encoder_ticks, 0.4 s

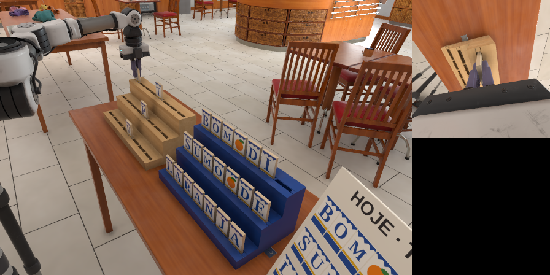R joints -79 95 87 74 86 95 95, 696 413 185, 0 0 -100, 100 0 0, 7. Torso joints 661. Base. Camera 269 -709 592, 49 69 -52, 82 -57 2
1147,3133,3035,2888,3024,3124,3129,7,661,0,0,2048

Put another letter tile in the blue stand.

1159,3203,2988,2865,2973,3190,3126,0,661,0,0,2048
